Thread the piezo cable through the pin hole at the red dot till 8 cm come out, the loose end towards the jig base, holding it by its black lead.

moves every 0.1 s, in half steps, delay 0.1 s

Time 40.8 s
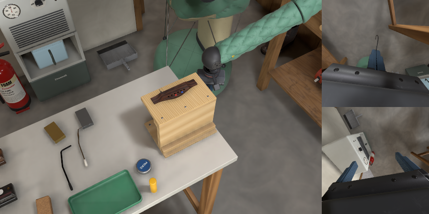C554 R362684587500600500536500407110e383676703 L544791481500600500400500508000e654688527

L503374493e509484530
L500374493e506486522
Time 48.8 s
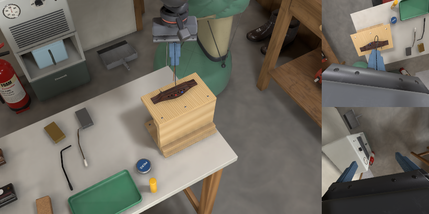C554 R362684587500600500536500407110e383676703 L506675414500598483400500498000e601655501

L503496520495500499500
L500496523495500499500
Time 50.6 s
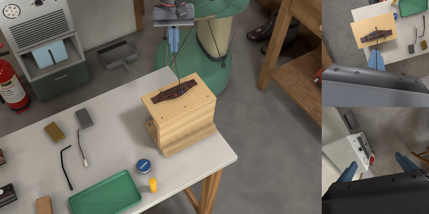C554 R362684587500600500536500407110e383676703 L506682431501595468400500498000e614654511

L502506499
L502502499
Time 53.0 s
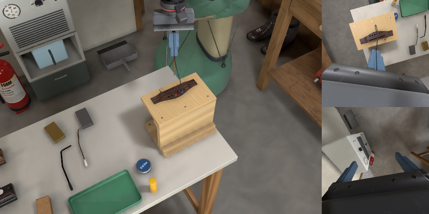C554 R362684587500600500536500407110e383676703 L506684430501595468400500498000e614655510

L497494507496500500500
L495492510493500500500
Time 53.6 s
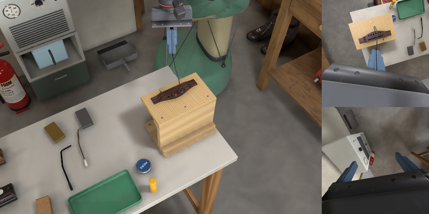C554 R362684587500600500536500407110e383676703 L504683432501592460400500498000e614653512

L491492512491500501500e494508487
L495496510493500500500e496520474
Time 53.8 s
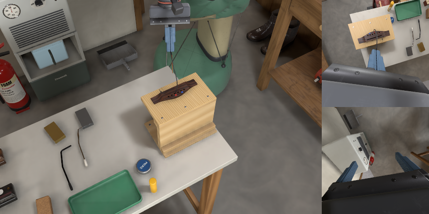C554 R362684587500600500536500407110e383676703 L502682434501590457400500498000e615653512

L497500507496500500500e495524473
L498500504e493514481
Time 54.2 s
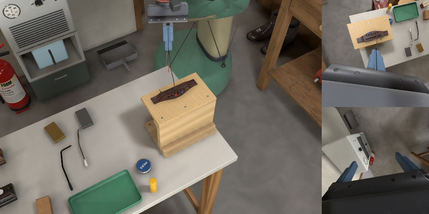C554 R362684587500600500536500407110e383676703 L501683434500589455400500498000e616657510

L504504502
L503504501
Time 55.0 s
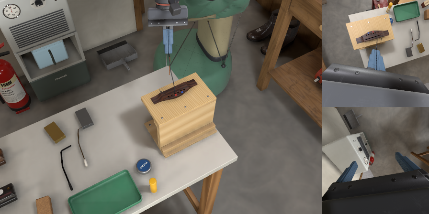C554 R362684587500600500536500407110e383676703 L501685434500589455400500498000e616658509

hold
L501500502
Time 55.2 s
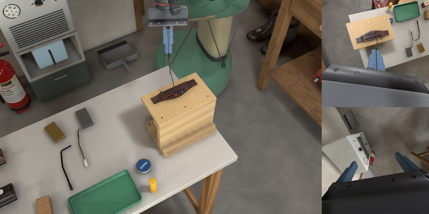C554 R362684587500600500536500407110e383676703 L501685434500589455400500498000e616658509

L502504499
L503510493
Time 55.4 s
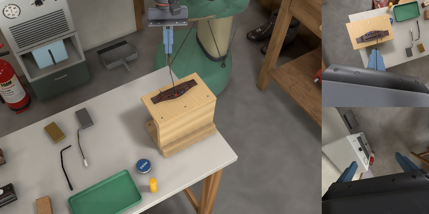C554 R362684587500600500536500407110e383676703 L501685434500589455400500498000e616658509

L504514488503500501500
L504520488509500499500
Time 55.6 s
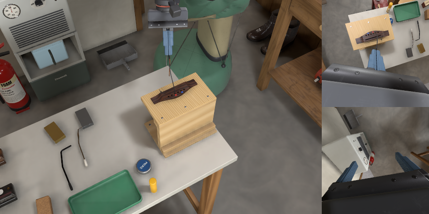C554 R362684587500600500536500407110e383676703 L502687432500589455400500498000e616659508

L503522489514500501500
L503522489519500500500
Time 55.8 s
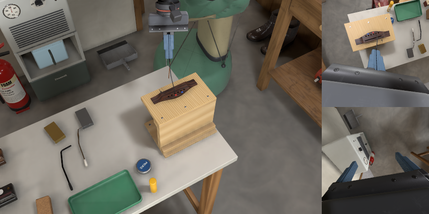C554 R362684587500600500536500407110e383676703 L502689431501591458400500498000e615661505

L504522491519500500500
L505522492519500500500
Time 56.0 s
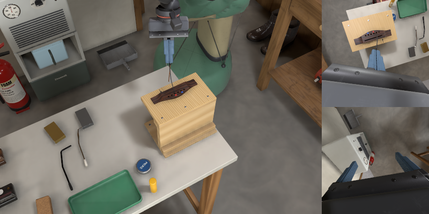C554 R362684587500600500536500407110e383676703 L502692429500594465400500498000e614663503

L504522495521500499500e478516471
L504522495521500499500e476514472
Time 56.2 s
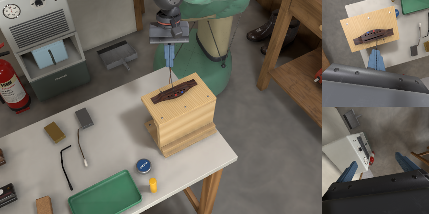C554 R362684587500600500536500407110e383676703 L502695428500596472400500498000e613665501

L504524495522500501500e478518471
L504524495520500502500
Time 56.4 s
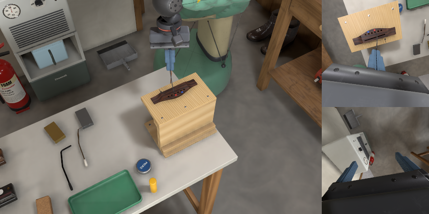C554 R362684587500600500536500407110e383676703 L503698427501598480400500498000e612666498

L504520495519500500500
L503514498513500499500
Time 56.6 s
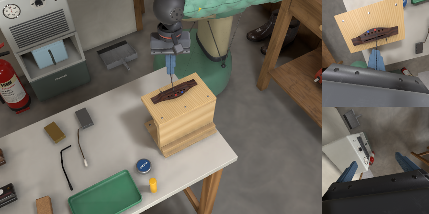C554 R362684587500600500536500407110e383676703 L503701427500599487400500498000e611669496

L502508499509500499500
L503500501
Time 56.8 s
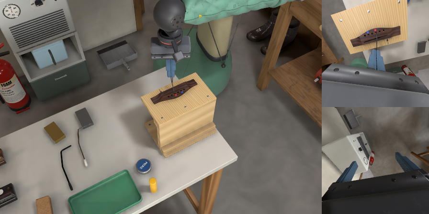C554 R362684587500600500536500407110e383676703 L503703426500600492400500498000e610670495

hold
hold
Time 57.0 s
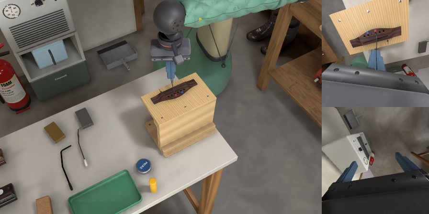C554 R362684587500600500536500407110e383676703 L503703426500600493400500498000e610670495

hold
hold
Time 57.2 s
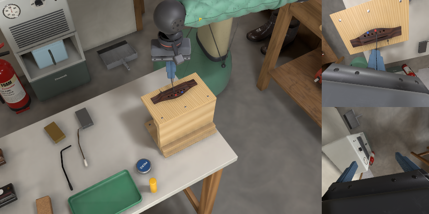C554 R362684587500600500536500407110e383676703 L503703426500600493400500498000e610670495

hold
hold
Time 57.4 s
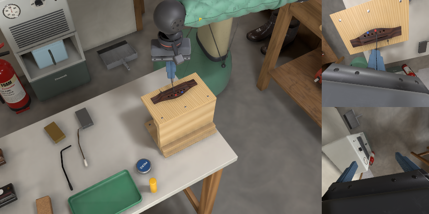C554 R362684587500600500536500407110e383676703 L503703426500600493400500498000e610670495

hold
hold
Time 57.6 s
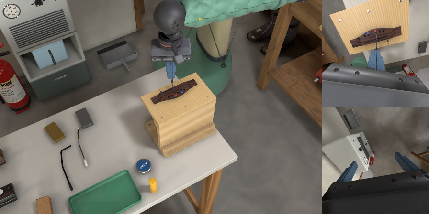C554 R362684587500600500536500407110e383676703 L503703426500600493400500498000e610670495

L502496503500500500524
hold
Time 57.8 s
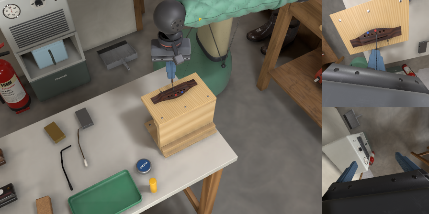C554 R362684587500600500536500407110e383676703 L503703426500600493400500498000e610670495

hold
hold
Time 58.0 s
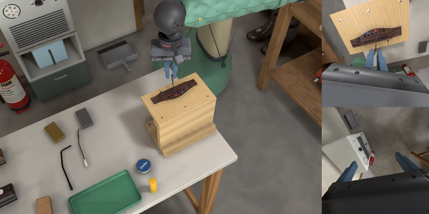C554 R362684587500600500536500407110e383676703 L503703426500600493400500498024e610670495

L500494504
L500488504
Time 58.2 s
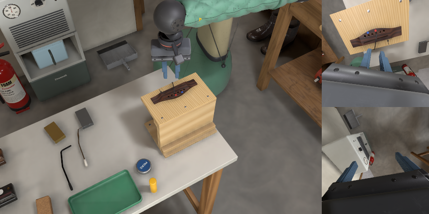C554 R362684587500600500536500407110e383676703 L503703426500600493400500498024e610670495

L502476503
L501460502
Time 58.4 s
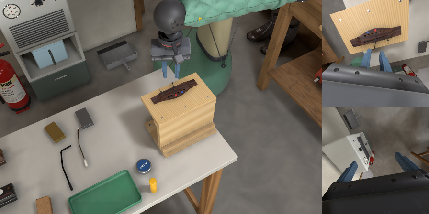C554 R362684587500600500536500407110e383676703 L503702426500600493400500498024e610669495

L501442502e477478500
L502426503e472470503
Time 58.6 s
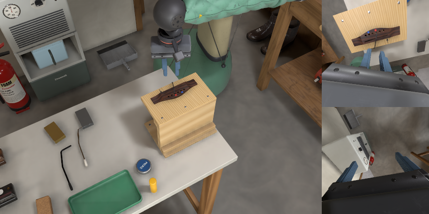C554 R362684587500600500536500407110e383676703 L503697426500600493400500498024e608667496

L500416504e468466505
L500418504e465466505
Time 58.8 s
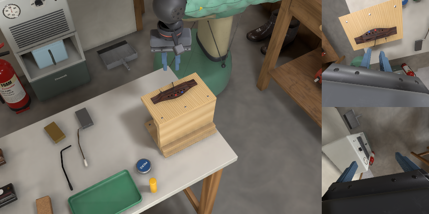C554 R362684587500600500536500407110e383676703 L503689426500600493400500498024e606663497

L502426503e468470505
L503448501e473480502
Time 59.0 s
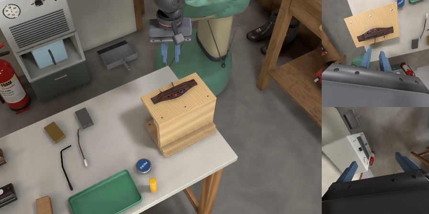C554 R362684587500600500536500407110e383676703 L503681426500600493400500498024e604660499

L501468502
L502486503
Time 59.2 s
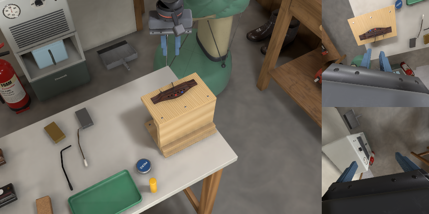C554 R362684587500600500536500407110e383676703 L503676426500600493400500498024e603658499

hold
L502496503
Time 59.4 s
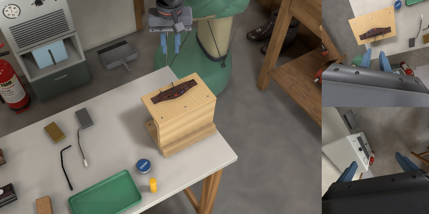C554 R362684587500600500536500407110e383676703 L503675426500600493400500498024e603658499

hold
hold
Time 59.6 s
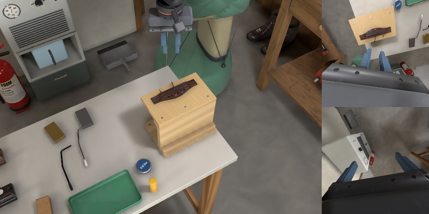C554 R362684587500600500536500407110e383676703 L503676426500600493400500498024e603658499

hold
hold
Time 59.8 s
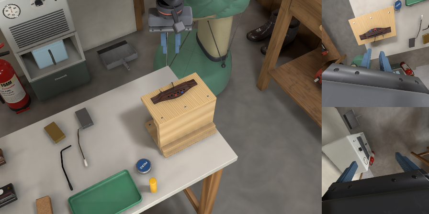C554 R362684587500600500536500407110e383676703 L503675426500600493400500498024e603658499

hold
hold
